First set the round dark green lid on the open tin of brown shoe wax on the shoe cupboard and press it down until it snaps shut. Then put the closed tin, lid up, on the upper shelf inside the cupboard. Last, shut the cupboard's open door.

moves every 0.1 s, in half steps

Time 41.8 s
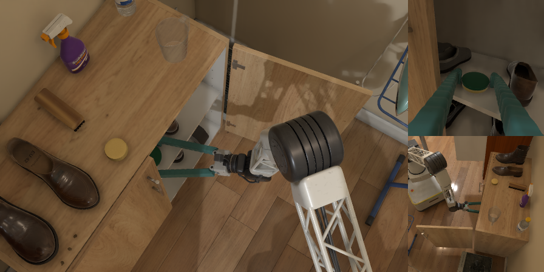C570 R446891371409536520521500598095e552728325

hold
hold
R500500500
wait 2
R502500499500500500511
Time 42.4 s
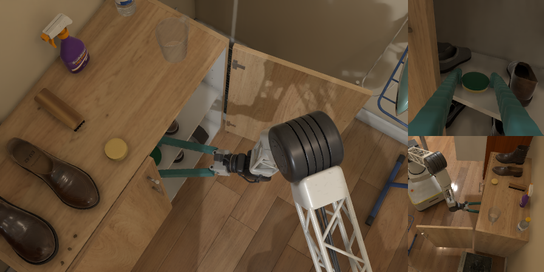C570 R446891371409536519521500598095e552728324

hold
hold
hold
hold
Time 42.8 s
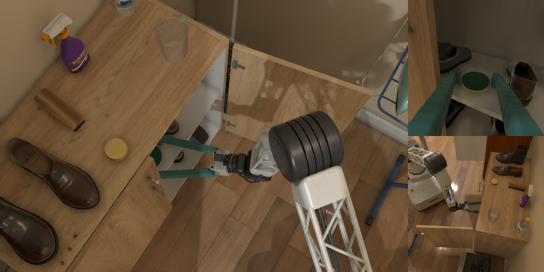C570 R446891371409536519521500598106e552728325

hold
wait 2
R519490495
R543482490
R569472487
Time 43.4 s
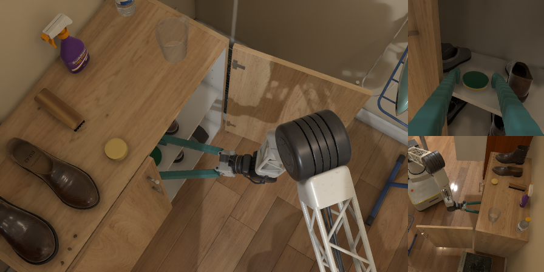C570 R452889369409536520521500598106e556726324

R586468482499496498500
R599462481501490496500
R603462482498486492500
R605460483497484490500
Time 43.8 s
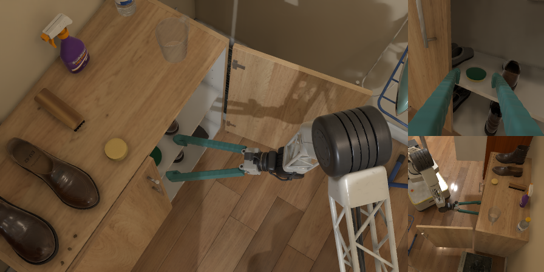C570 R470882366409538516517499599106e573716323

R604456488497486490460
R598448496497490488460
R593440505496494485460
R588432517495498481500
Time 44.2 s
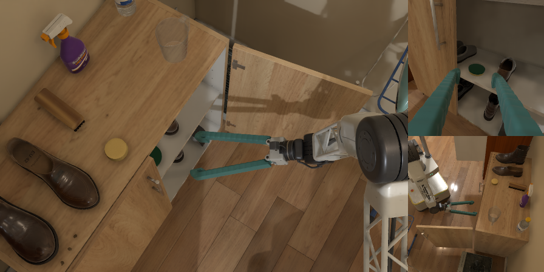C570 R493870365412547509511501599104e590701315

R584426525496502478500
R578420528496504476460
R574418529496506476460
R575420531496506476460
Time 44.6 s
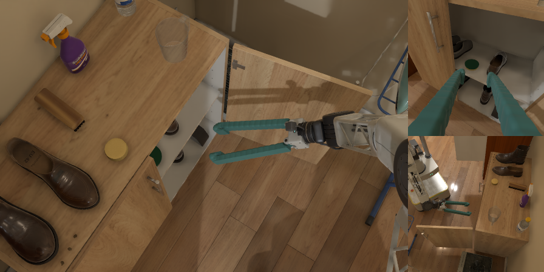C570 R510853371421560510514502599070e598682297

R575420531496506476460
R575420531496506476460
R574422529496506476460
R574422529496506476460
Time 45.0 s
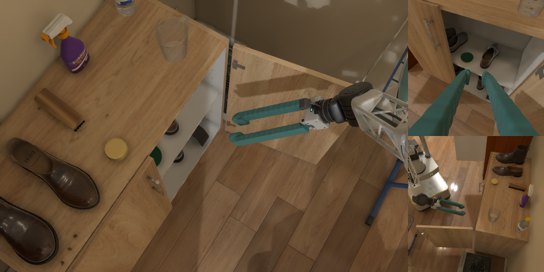C570 R524839376430571511518503598039e602668279

R574422529496508478461
R574420529496508478500
R577420531496506476500
R577422531496506476500
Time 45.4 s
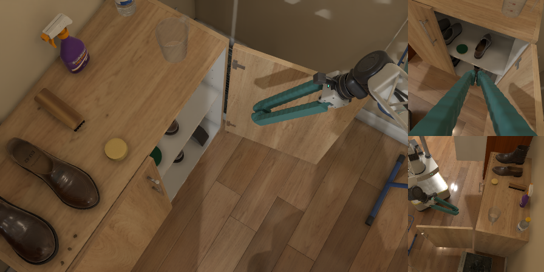C570 R542820384445582511524503597000e605660267

R574424529496506478500
R574422527498506478500
R574424529496506478500
R576426535496506478500
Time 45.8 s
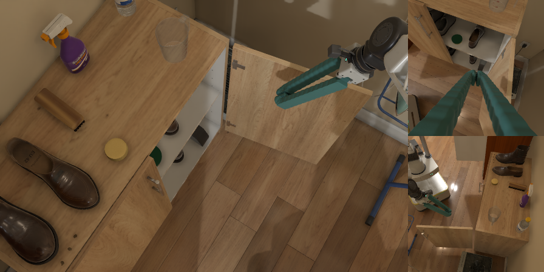C570 R559803390458590511529501596000e606657260

R578438543496506478500
R581452552497504482500
R582468564496502487500
R583486575497502488500
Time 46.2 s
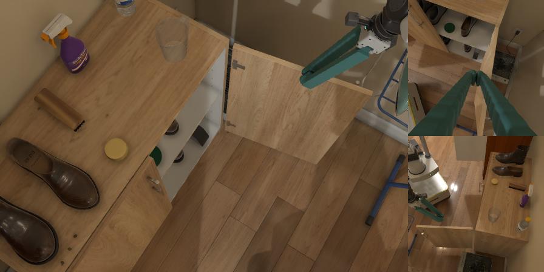C570 R574794400468594510531500595000e608659265

R580498578497500490500
R578508578500500492500
R573520575500500494500
R552550554500500494500
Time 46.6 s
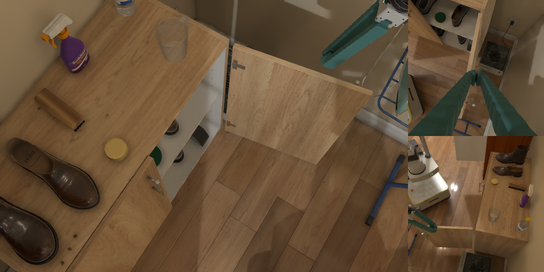C570 R592796417474596508531501595000e613669281

R531582531
R511588511
R504578499
R498558494
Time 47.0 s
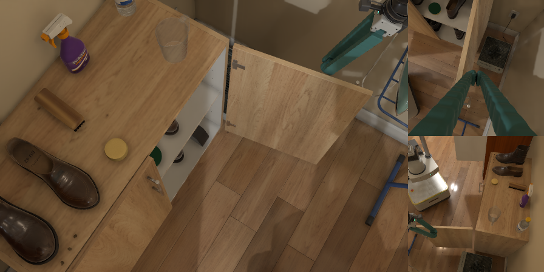C570 R595813420475597508531501595000e614674288

R497538497
R498516499
hold
hold
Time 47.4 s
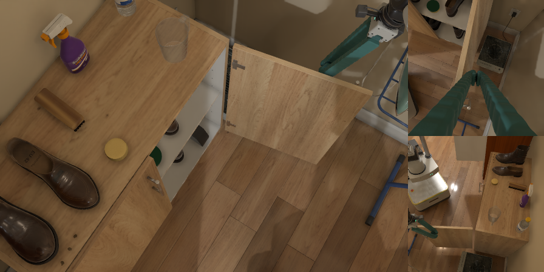C570 R595816419475597508531500595000e614675289

hold
R493500483
R486500464
R481498453501500502500
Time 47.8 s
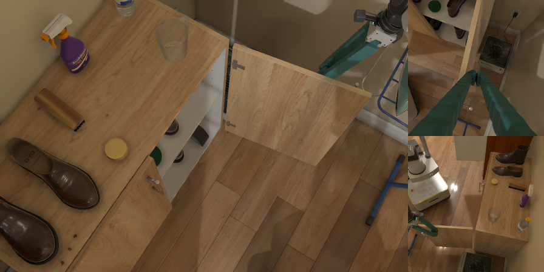C570 R593817416475597509532500595000e613673286

R477500446
R472498437501500502500
R465498427499498504500
R457498421499498504500
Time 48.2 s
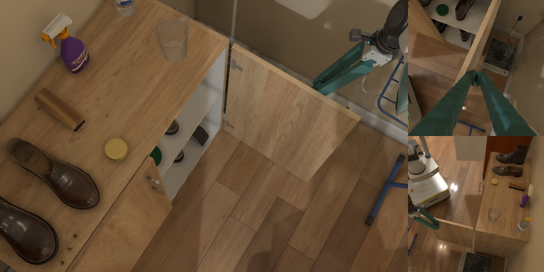C570 R586817401473596510531499595000e611665275

R448500419499500504500
R438498418499500504500
R434498421500498506500
R428498427500498506500
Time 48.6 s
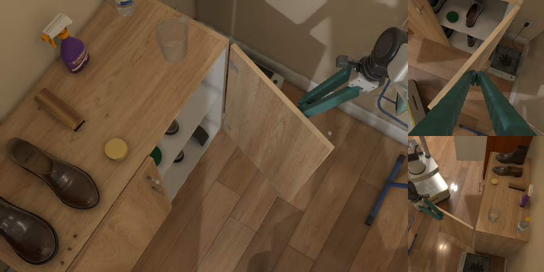C570 R573817384470595511531499595000e607657261

R423500432500498506500
R418500438500498506500
R416500444
R412500452500500506500
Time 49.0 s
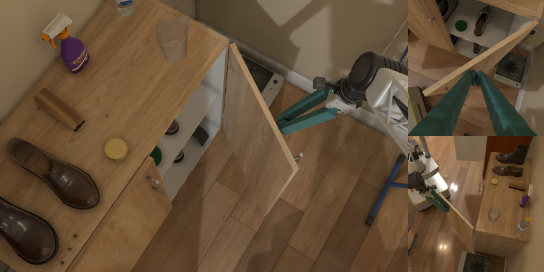C570 R556817372467594512531499595000e602652250

R407498457500500508500
R405498464500498508500
R402500469500498506500
R401500480500498506500
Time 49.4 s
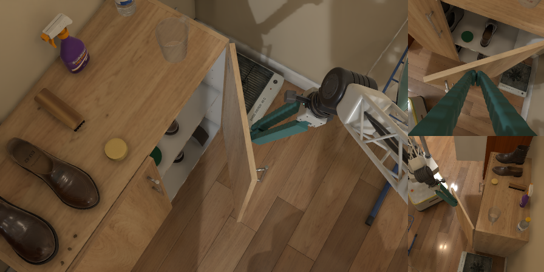C570 R535817364464593512531499595000e596650245

R401498486502498508500
R401498494502500508500
R402498498500500508500
R408500505500500508500
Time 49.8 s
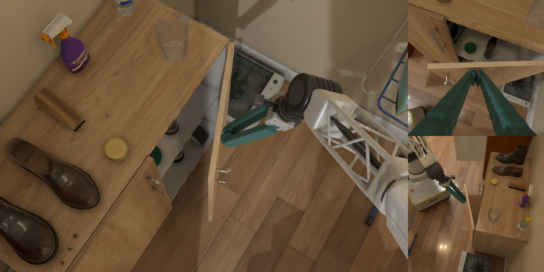C570 R514817363461591512530500595000e588651246

R420500510502500508500
R435500512
R445500511502498506500
R458498512502498506500
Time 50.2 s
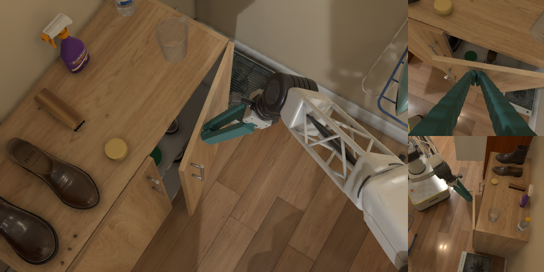C570 R502817365459590513530500595000e583653249

R465500510502500506500
R470500510
R470500510501500504500
R470500510
